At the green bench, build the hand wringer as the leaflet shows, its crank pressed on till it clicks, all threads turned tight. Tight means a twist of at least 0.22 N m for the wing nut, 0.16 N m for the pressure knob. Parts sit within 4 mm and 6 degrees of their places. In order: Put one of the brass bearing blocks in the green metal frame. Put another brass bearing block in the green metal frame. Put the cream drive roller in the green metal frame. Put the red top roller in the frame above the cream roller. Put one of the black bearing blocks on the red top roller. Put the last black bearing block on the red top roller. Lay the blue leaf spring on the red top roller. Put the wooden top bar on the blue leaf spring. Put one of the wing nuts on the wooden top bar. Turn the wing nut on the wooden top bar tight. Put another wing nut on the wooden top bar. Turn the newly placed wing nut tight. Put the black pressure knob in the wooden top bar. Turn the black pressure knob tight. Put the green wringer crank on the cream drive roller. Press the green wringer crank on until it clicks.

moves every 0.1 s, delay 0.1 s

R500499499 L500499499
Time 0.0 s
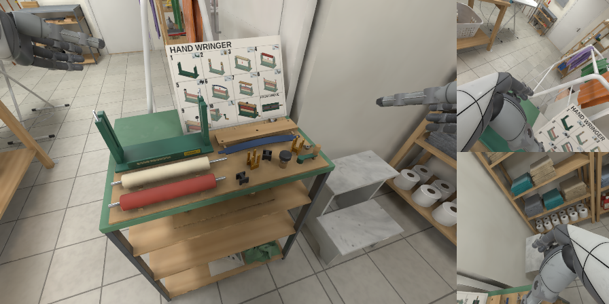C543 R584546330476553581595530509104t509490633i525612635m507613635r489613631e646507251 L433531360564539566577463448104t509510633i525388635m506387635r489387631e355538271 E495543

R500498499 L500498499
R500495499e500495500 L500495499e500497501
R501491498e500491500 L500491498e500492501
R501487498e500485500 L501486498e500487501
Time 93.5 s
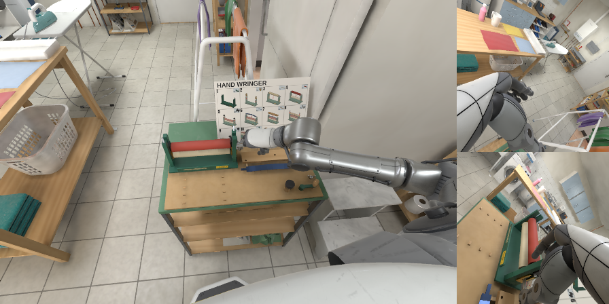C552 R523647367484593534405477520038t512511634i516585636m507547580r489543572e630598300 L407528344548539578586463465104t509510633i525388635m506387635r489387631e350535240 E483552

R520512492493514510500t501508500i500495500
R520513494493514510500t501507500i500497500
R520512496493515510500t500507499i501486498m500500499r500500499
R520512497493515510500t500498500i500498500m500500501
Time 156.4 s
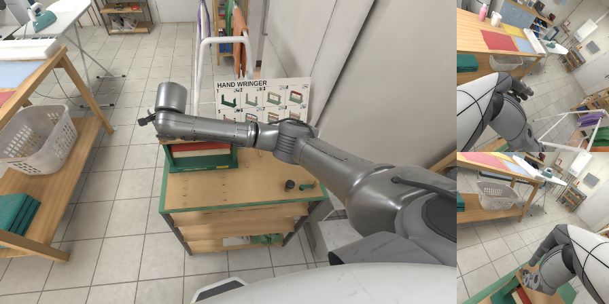C552 R443633377494600495434500575008t516534634i517568635m507547580r489544571e549599339 L407528343548539578586463465104t509510633i525388635m506387635r489387631e351535240 E483552

R501495497513439496500
R503497497514439499500
R504497498514440502500
R504498498513441504500
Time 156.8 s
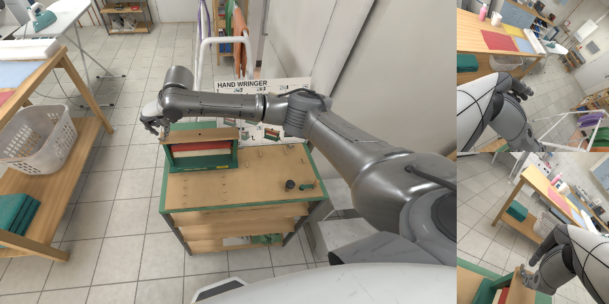C552 R444632377501599513400501499008t516534634i517568635m507547580r489544571e553583348 L407528343548539578586463465104t509510633i525388635m506387635r489387631e351535240 E483552

R505498499511442507500
R505499499509442509500
R505499500508441512500
R504500501506442513500
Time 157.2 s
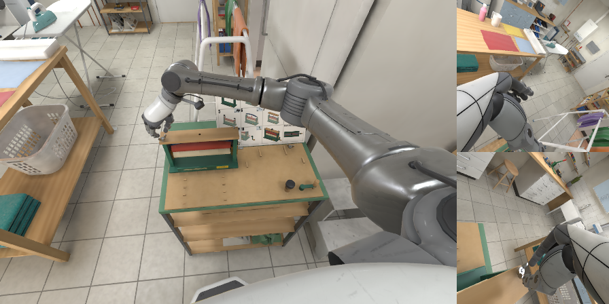C552 R444632377477595522433501426008t516534634i517568635m507547580r489544571e549577349 L407528343548539578586463465104t509510633i525388635m506387635r489387631e351535240 E483552

R503504501503451511500
R502508500500467507500
R501511498499495500500
R501511496499520494500
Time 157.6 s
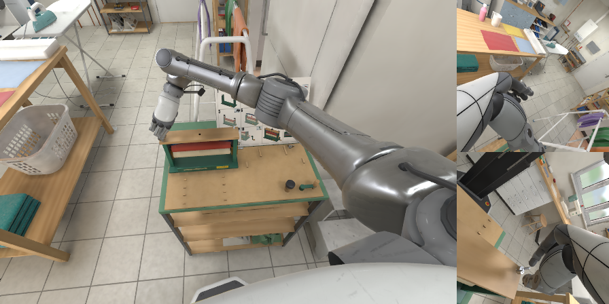C552 R444633377452588503493500400008t516534634i517568635m507547580r489544571e533576347 L407528343548539578586463466104t509510633i525388635m506387635r489387631e351534240 E483552

R501507496498542490500e538511505
R500500496496554488500
R498497497493558489500
R496498497490557491500i500498500
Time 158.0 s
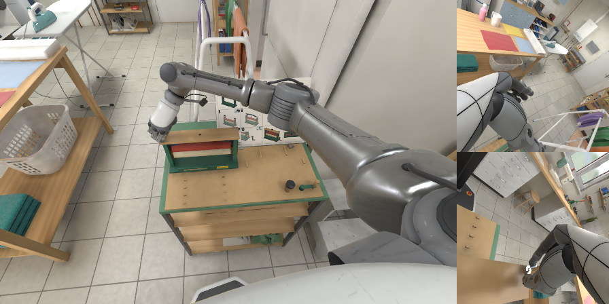C552 R444637377470594519448501415009t516533635i517569636m507547580r489544571e545580348 L408528343548539578586463465104t509510633i525388635m506387635r489387631e351535240 E483552

R496498499488557494500
R497498500488557497500
R499499501487559500500
R500499502486561502500i499499499
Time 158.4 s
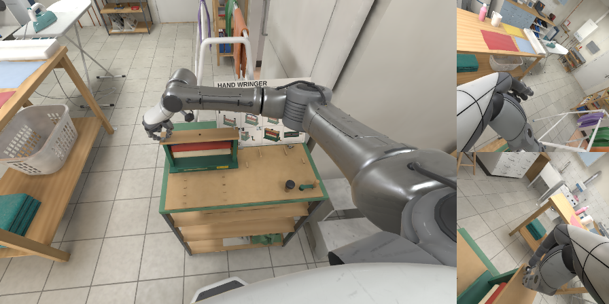C552 R444637377498599516402501478008t516533635i517568636m507547580r489544571e552581348 L407529343548539578586463465104t509510633i525388635m506387635r489387631e351535240 E483552

R501499502486561505500
R502499502488561507500
R504500501490561510500
R505500500492562512500
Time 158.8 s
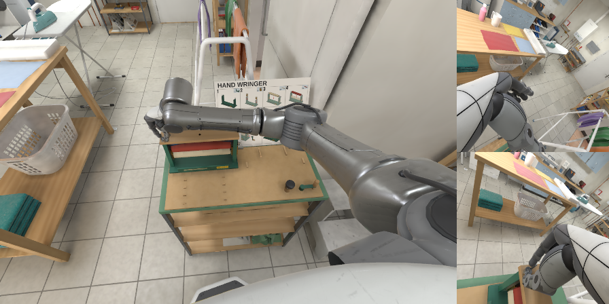C552 R443637377498600496419501559008t516533635i516567635m507547580r489544571e551595342 L407529343548539578586463465104t509510633i525388635m506387635r489387631e351535240 E483552

R505500499495562514500
R505500498498561514500e468535467
R504501497500552512500e467526471
R503500497501540509500e471517477
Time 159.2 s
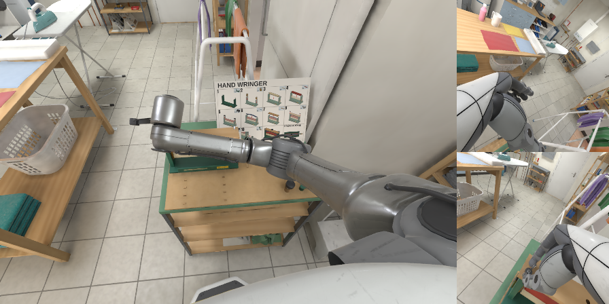C552 R444637377475597498491500600008t516533634i517567635m507547580r489544571e543611330 L407528343548539578586463465104t509510633i525388635m506387635r489387631e351535240 E483552

R503500497502524505500
hold
Ri499500501
hold
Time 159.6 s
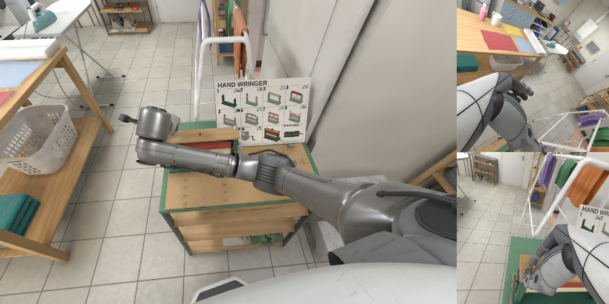C552 R444637377468594510529500596007t516533634i517567635m507547580r489544571e535616323 L407528344548539578586463465104t509510633i525388635m506387635r489387631e351535240 E483552

hold
R501497500499491498500
R500495500499478495500
R500492502500462491500i500500499e525479526
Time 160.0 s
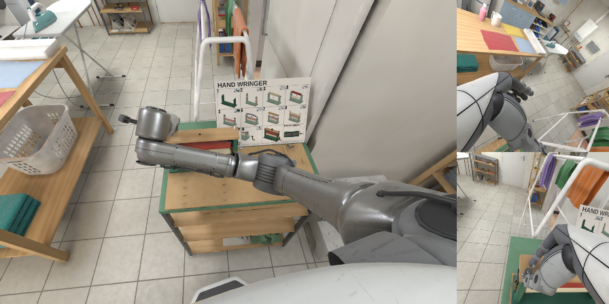C552 R444637377469595507521500598008t516534634i516568636m507547580r489544571e538614326 L407528343548539578586463465104t509510633i525388635m506387635r489387631e351535240 E483552

R499491502501449487500e529468534
R499490502503441486500e528460536
R498489500505438487500
R499490499508439489500
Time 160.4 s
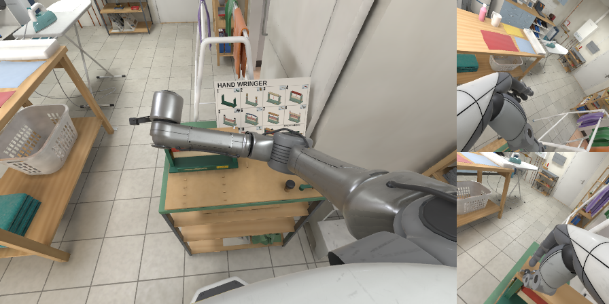C552 R443635377485599494461499592007t516534634i517567635m507547580r489544571e546604336 L407528344548539578586463465104t509510633i525388635m506387635r489387631e351535240 E483552

R499491497511439491500
R501493497513439494500
R502495497513439497500
R503498497513440500500
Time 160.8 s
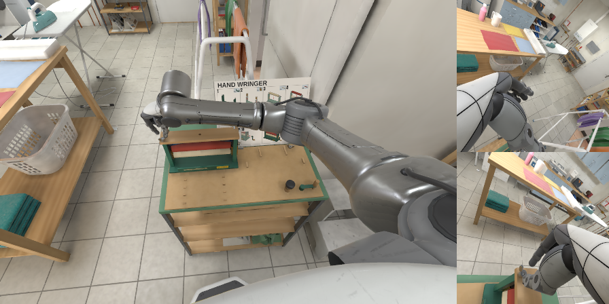C552 R443632377502600505405501530008t516534634i516567635m507547580r489544571e552588346 L407528343548539578586463465104t509510633i525388635m506387635r489387631e351535240 E483552

R504498497513441503500
R505499498512442506500
R505498499511442509500
R505499500509441511500
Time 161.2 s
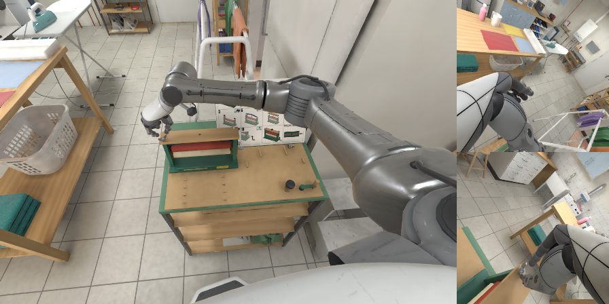C552 R444632377489597522413501450008t516534634i516567635m507547580r489544571e552577350 L407528343548539578586463465104t509510633i525388635m506387635r489387631e351535240 E483552

R505499501507440512500
R503502501504446512500
R502506501502458510500
R502510499500481504500
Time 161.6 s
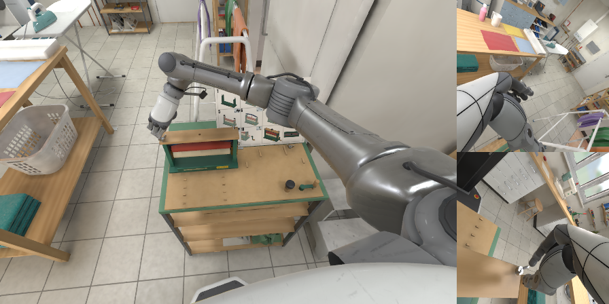C552 R444633377455589508484500401008t516534634i516567635m507547580r489544571e535576347 L407528343548539578586463466104t509510633i525388635m506387635r489387631e351535240 E483552

R501511497499507497500
R501509496498532491500e527510503
R500503496497549488500e541509505
R499499496494557488500e538503505
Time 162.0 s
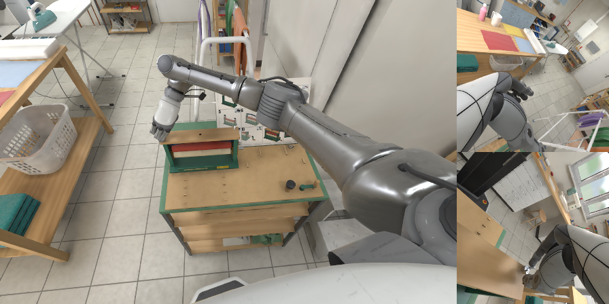C552 R444637377462592514466500406008t516533634i516568635m507547580r489544571e543579348 L408528343548539578586463465104t509510633i525388635m506387635r489387631e352535240 E483552

R497498497491557491500e528500504
R496498498490557493500i500499500
R496498499488557495500e511519494
R497498501487558498500e504532488
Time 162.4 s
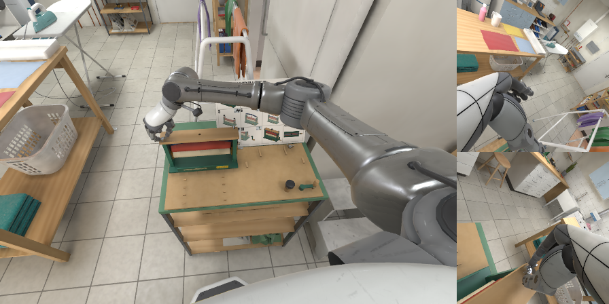C552 R444637377489597521413501450009t516533635i517568635m507547580r489544571e550579349 L407528343548539578586463465104t509510633i525388635m506387635r489387631e351535240 E483552

R500499502486560501500i500499500
R501498502487561503500
R502499502487561506500
R503500502489562509500
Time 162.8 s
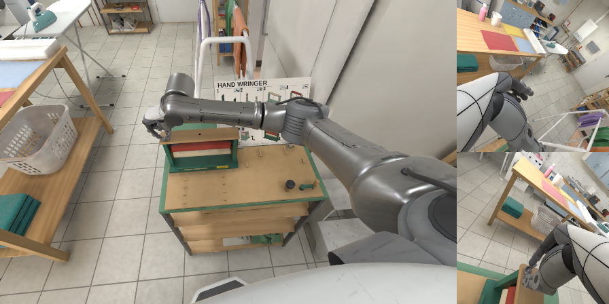C552 R444637377502600503405501530008t516533635i517568636m507547580r489544571e552591344 L407528343548539578586463465104t509510633i525388635m506387635r489387631e351535240 E483552

R504500501491562511500
R505500500493562513500
R505500498496561514500i499500500e472532469
R505501497499557513500e469524472
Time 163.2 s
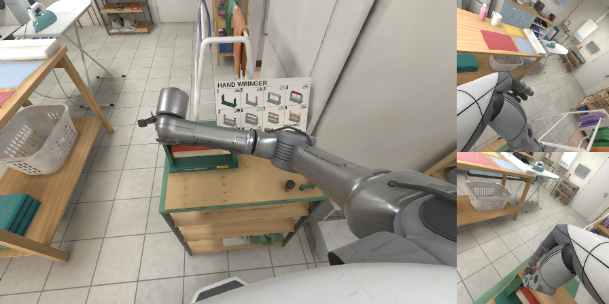C552 R444637377484598493461500592008t516533635i517567636m507547580r489544571e546608333 L407528343548539578586463465104t509510633i525388635m506387635r489387631e351535240 E483552

R504500497501546511500e470517476
R503501497502532507500e475511482
R502500498501516503500
hold
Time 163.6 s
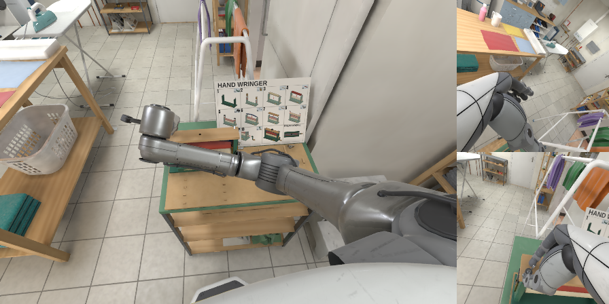C552 R444637377467594508524500597008t516533634i516568636m507547580r489544571e536616323 L407528343548539578586463465104t509510633i525388635m506387635r489387631e351535240 E483552

hold
hold
R501496500500489497500
R501494501500475493500
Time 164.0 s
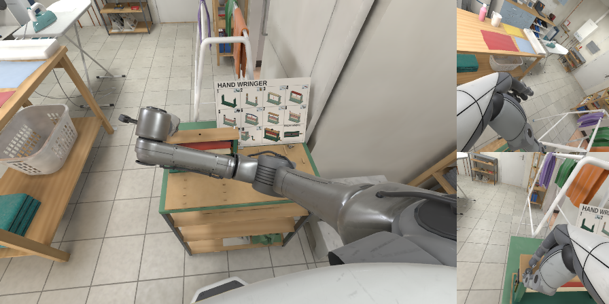C552 R444637377467594510529500596008t516533634i516568636m507547580r489544571e535616322 L407528344548539578586463465104t509510633i525388635m506387635r489387631e351535240 E483552

R500492502500458490500e526478528
R499491502501446487500e530467535
R499489501503440486500e528460536
R499489500506439487500e522457533
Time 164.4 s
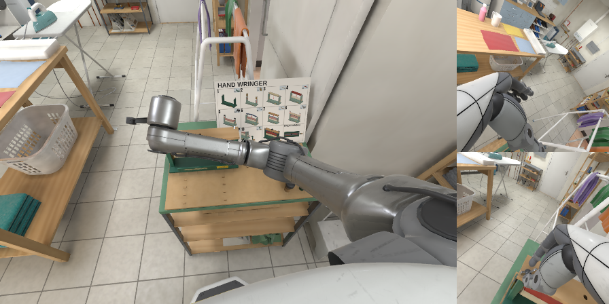C552 R444635377480598496477499597008t516534634i516568636m507547580r489544571e544609332 L407528344548539578586463465104t509510633i525388635m506387635r489387631e351535240 E483552

R499490498509439489500e518457529
R499491497511439492500
R500494497512439495500
R502496497513439498500
